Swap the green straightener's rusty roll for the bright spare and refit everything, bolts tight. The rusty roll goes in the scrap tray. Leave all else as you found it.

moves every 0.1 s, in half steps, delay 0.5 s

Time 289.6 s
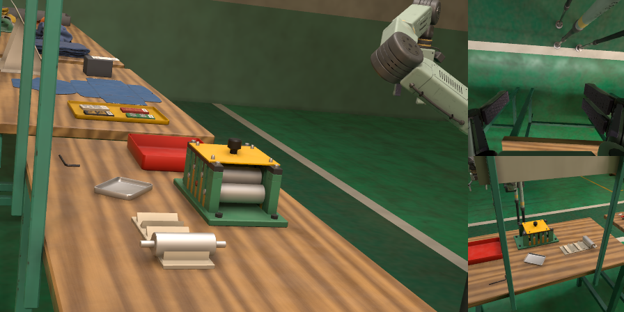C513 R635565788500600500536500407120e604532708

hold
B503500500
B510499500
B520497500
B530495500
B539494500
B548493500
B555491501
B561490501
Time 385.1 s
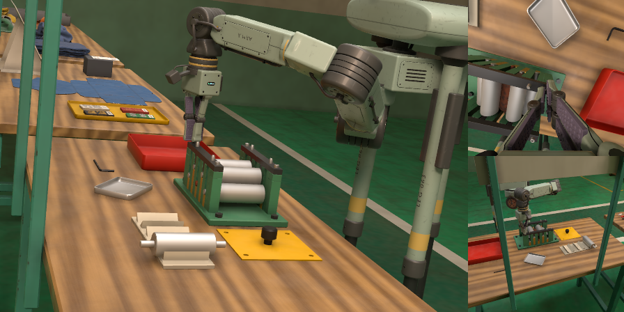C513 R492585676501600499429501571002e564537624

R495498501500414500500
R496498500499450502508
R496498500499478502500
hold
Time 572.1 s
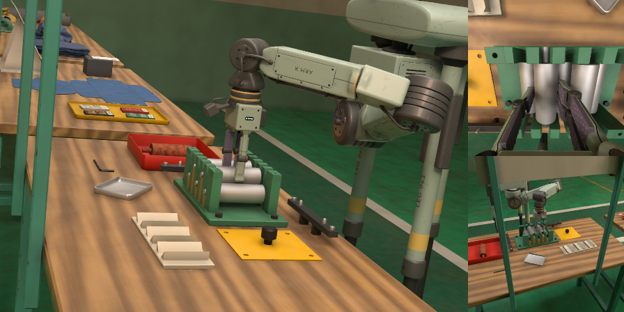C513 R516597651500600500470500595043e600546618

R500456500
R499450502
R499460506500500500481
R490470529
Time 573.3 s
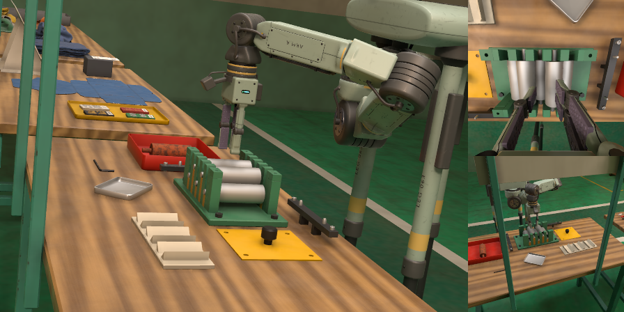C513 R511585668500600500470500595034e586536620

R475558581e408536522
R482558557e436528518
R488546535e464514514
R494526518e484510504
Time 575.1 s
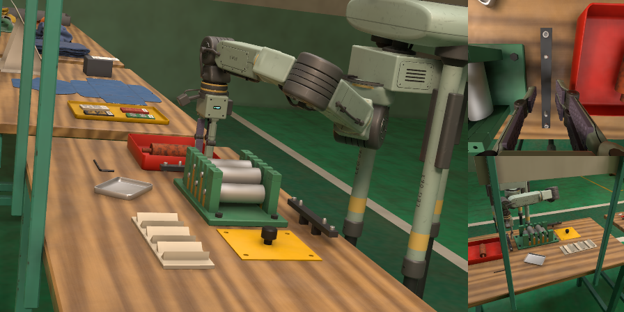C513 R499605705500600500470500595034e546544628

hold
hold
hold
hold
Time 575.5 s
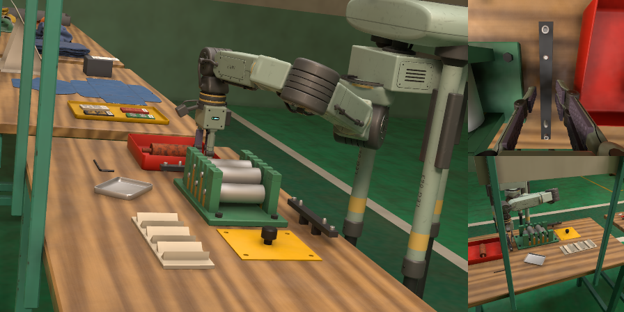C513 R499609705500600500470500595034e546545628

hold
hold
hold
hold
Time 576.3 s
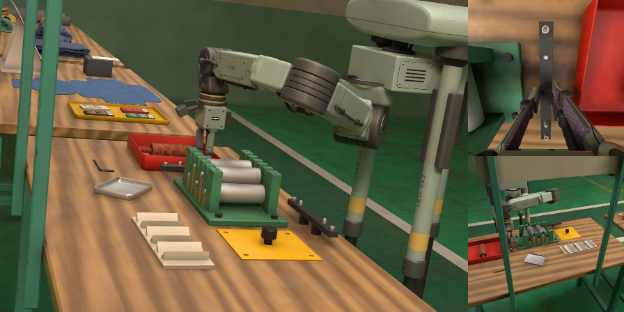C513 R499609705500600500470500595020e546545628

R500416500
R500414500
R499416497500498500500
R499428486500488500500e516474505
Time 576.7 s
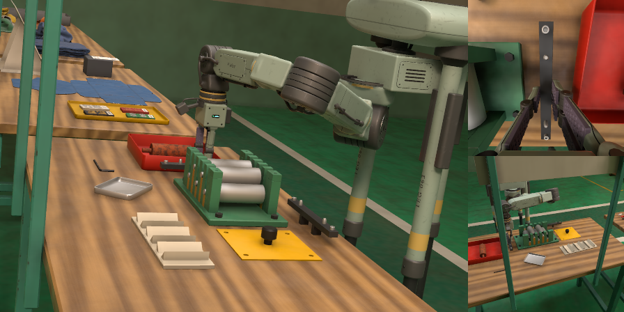C513 R499604705500600500470500595020e547543628

R499442471500474500500e524480498
R498466457500462500500
R497488447500454500500
R496500440499450502500e535516477
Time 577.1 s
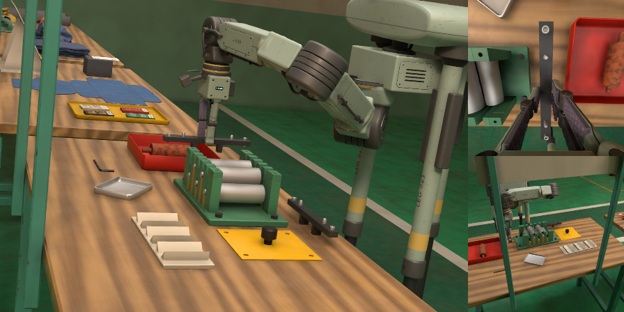C513 R499587705500600500469500595020e549536630

R496502440497448501500e529526475
R496502440498448499500
R495500441500450500500
R497498442500450500500
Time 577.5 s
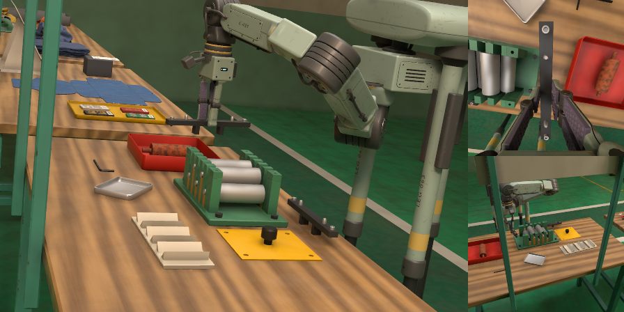C513 R499579697500600501446500584020e556533629

R498500441500450500500
R495500441500450500500
R495500441500450500500
R498500441500448500500e530502492
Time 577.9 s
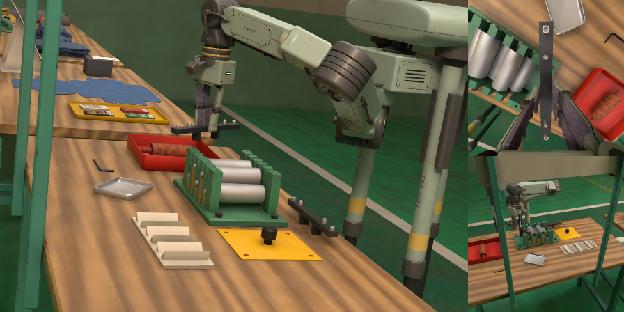C513 R498580684500600500419500558020e564536625

R498500441499448502500e521524484
R498500441497450501500e519520488
R495500441498450499500
R497498450500456500500
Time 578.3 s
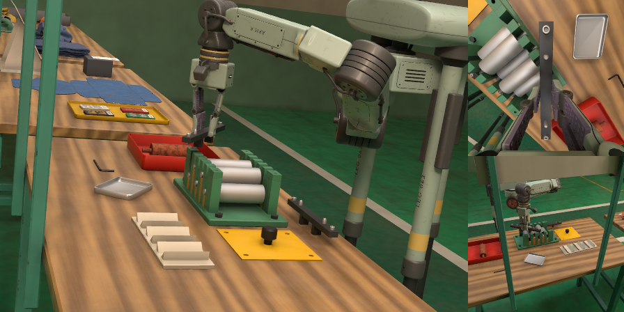C513 R497581672500600501403500525020e572533623

R498498457500464500500
R499498474500480500500
R501498491500492500500
hold
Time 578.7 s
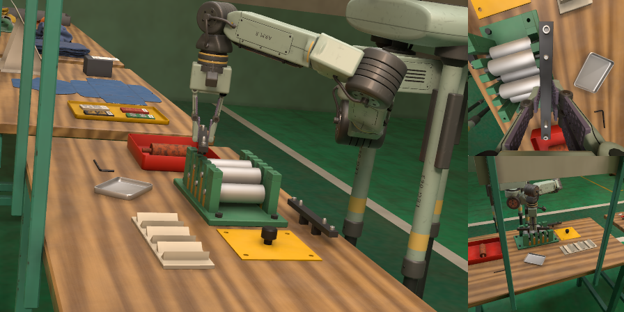C513 R496582659500600500401500487020e577536621

hold
hold
R503500502
R505504503
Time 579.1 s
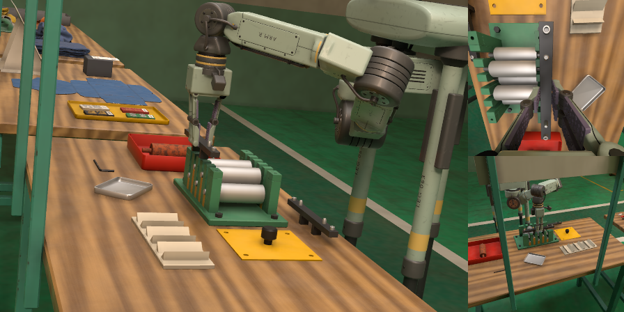C513 R496582653500600500405500470020e580535621

R503506502
R502504501
R500502500
R500502500
R500504500
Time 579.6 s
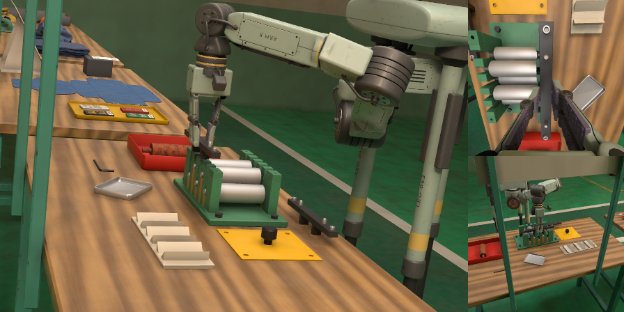C513 R497582653500600500405500470020e580536621

R500506500
R502508501
R502512501
R500512500
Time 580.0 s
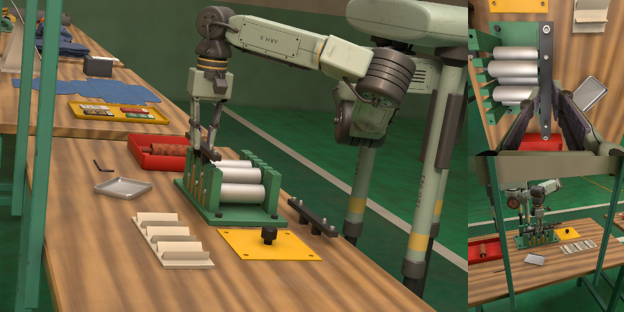C513 R497584653500600500405500470020e580536621

R500512500
R502506501
hold
R504498500
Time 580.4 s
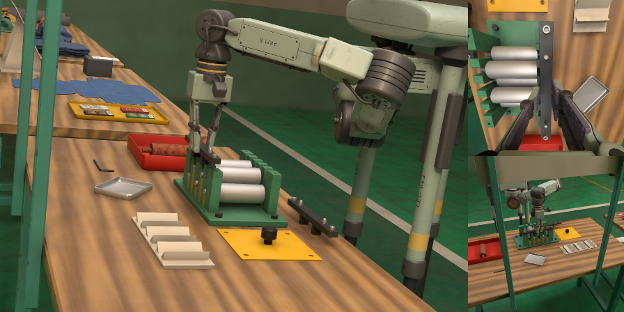C513 R497586653500600500405500470020e581537621

R508498502
R508498502
R508496502
R503498502
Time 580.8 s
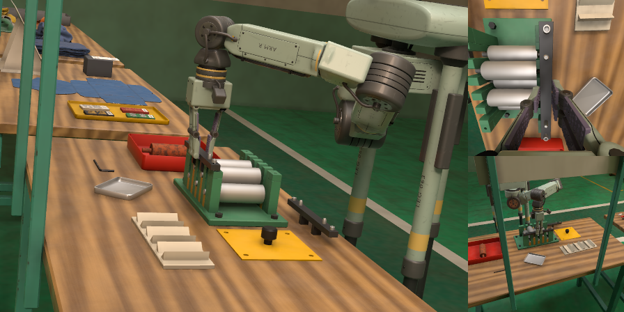C513 R497588653500600500405500470020e581538620

R500500500
hold
hold
hold
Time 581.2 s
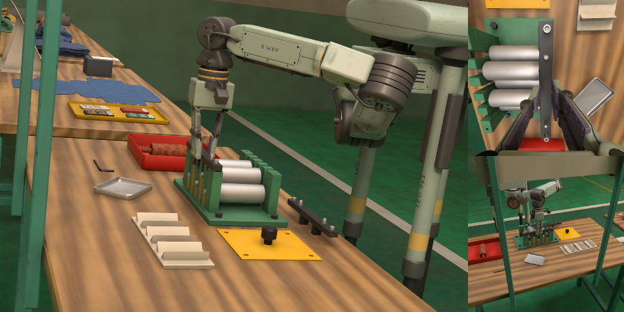C513 R498589654500600500405500470020e582538620

R500500500500500500514
hold
hold
hold
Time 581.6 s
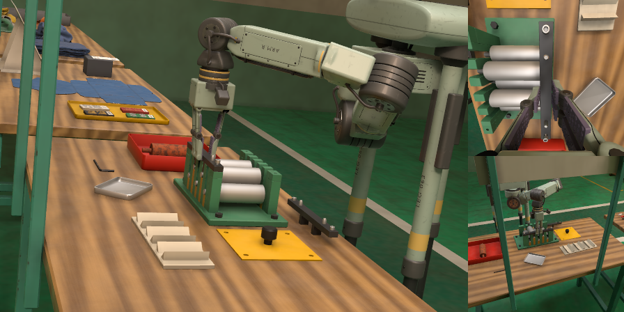C513 R499589654500600500405500470020e582538620

hold
hold
hold
hold
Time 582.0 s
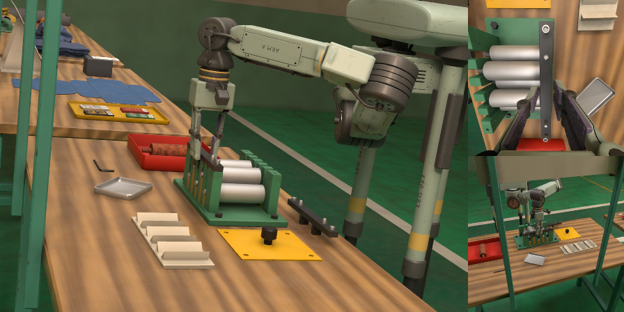C513 R499589654500600500405500470034e582538620

R502476501
R505454499
R529448490
R557460478e558496500
R582476467e584510496
R597490462e602520498
R607496461e609526504
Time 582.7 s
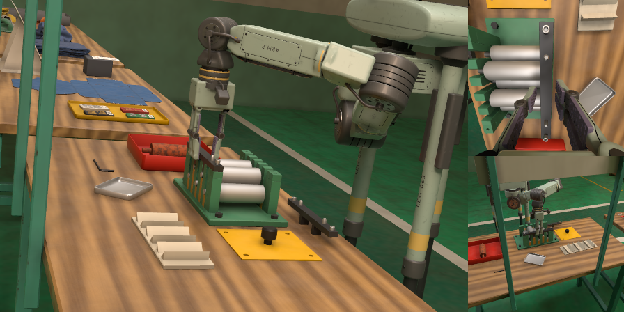C513 R499586654500600500405500470034e582536621

R607496461e609530512
R604496462e607528520
R602498461e614506540
R603504459e614502551
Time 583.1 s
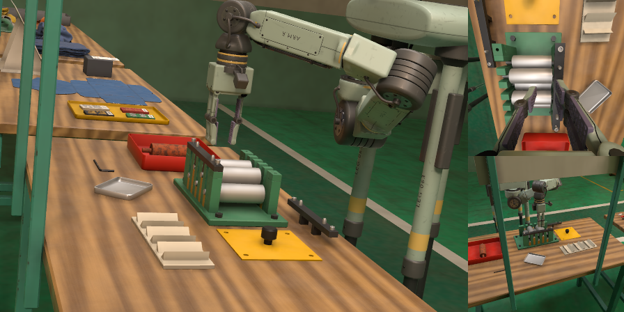C513 R512579649499600500405499470034e599537621

R600516462e609502560
R581542469e587518549
R562568479e569520544
R535576488e546510532
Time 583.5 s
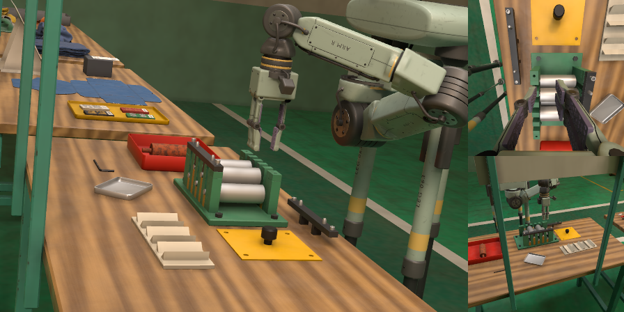C513 R534578641499600500405499470034e623542626

R518570492e526510518
R507558497
R501546498
R500526500
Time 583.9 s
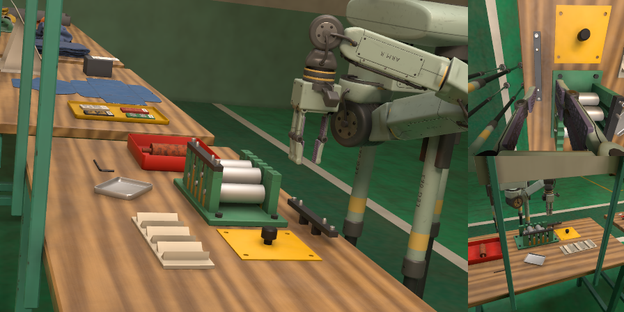C513 R553584634499600500405499470034e643545637

R499508502
hold
hold
hold
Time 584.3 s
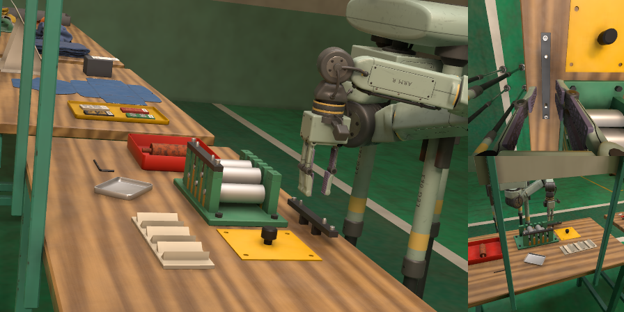C513 R557598632500600500405500470034e647548639

hold
hold
R500518500500498500500
R500536500
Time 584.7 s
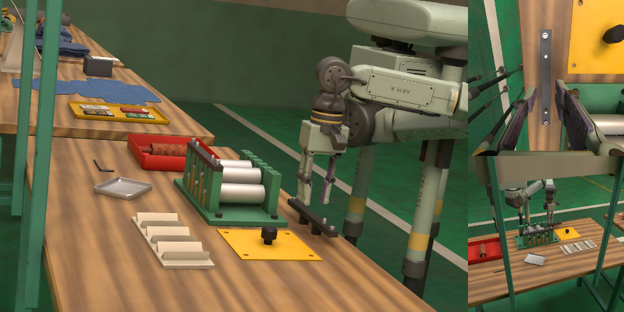C513 R557600632500600500405500470034e647549638

R500544500
R500538500
R500522500
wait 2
R500498500500500500466
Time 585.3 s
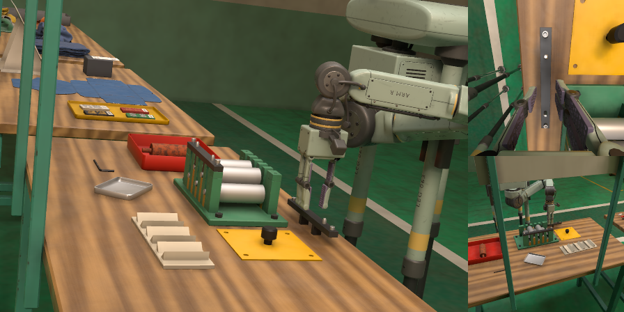C513 R557605632500600500405500469034e647551638

hold
R500500500
hold
hold
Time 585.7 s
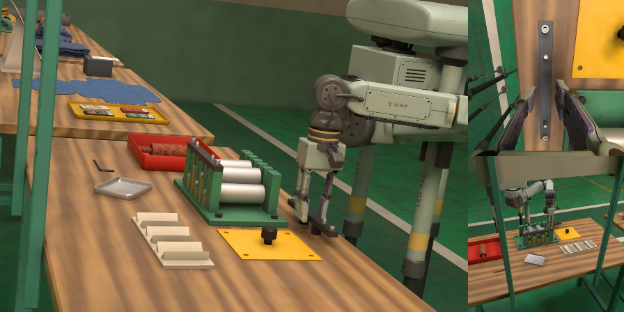C513 R557609632500600500405500469034e647552638

hold
hold
hold
hold
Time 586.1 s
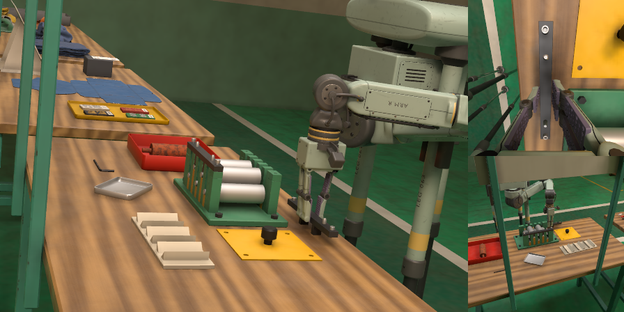C513 R557609632500600500405500469020e647552638

hold
R500474500
R500446500
R500426500
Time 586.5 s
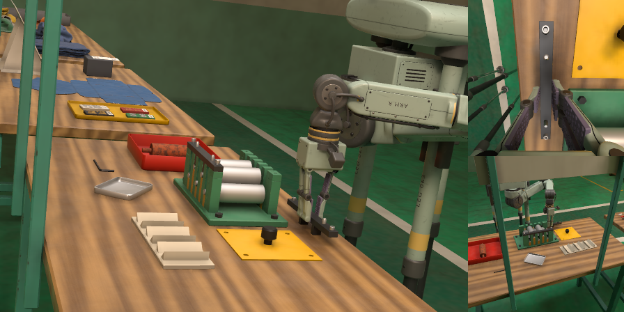C513 R557609632500600500405500469020e647552638

R500416500
R500414500
R500416500e488468505
R499418502
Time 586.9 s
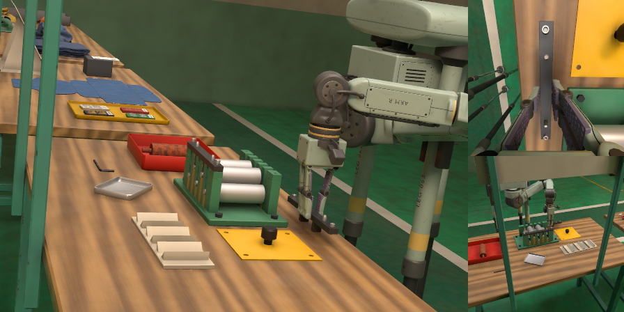C513 R557604632500600500405500469020e647550638

R494420506
R475440530e471472490
R455462557e451484469
R440484578e437484460
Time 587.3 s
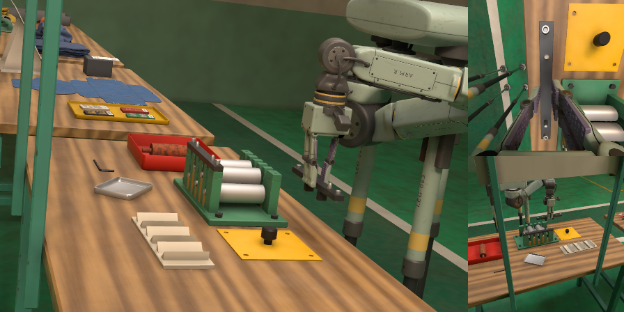C513 R557586632500600500405500469020e645542640

R436494583e424490455
R434500587e408498447
R433502586e400496452
R441512576e409494465
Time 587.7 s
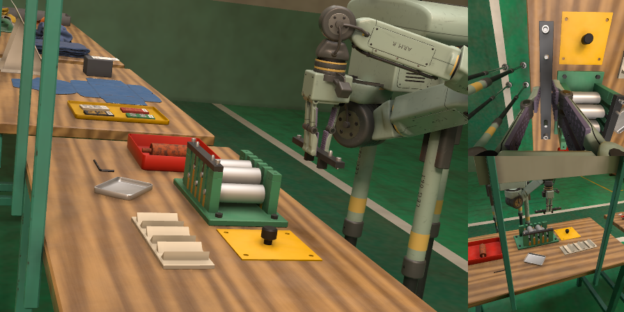C513 R552574638500600500405500469020e639537638

R453522560e422510467
R473534533e453522474
R489540514
R499528502
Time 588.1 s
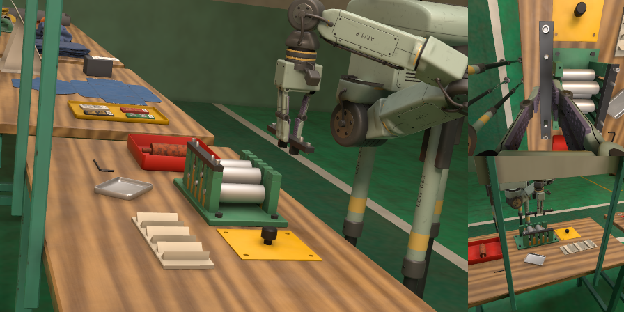C513 R538573656500600500405500469020e621535628

R501508498499502502500
hold
R500496500500500500500
hold
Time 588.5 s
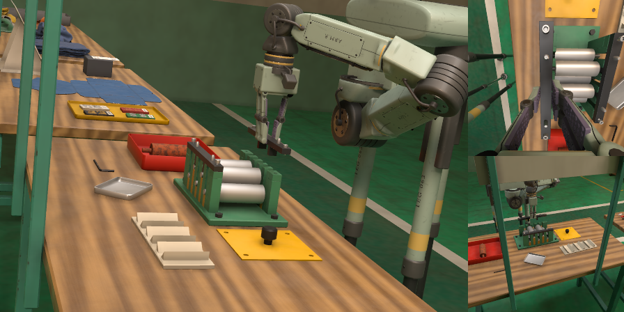C513 R532580665500600500405500469020e610537623

hold
R497500501
R494504499
R494506499
R498504499
